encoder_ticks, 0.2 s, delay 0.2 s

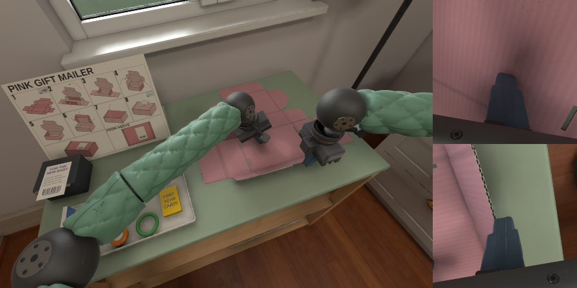R joints 95 44 -91 111 95 -91 -24, 713 -143 76, -1 0 -100, -100 -4 1, 0. L joints 86 25 -88 85 99 -68 59, 870 -64 15, 2 -43 -90, -3 90 -43, 0. Torso joints 448. Base. Camera 482 161 579, 59 -9 -80, -23 -97 -6
3134,2545,1013,3315,3127,1007,1770,0,3032,2335,1049,3014,3173,1278,2721,0,448,0,0,2048

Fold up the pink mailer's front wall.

3134,2522,1022,3254,3125,1002,1732,0,3030,2331,1047,3012,3173,1275,2723,0,447,0,0,2048
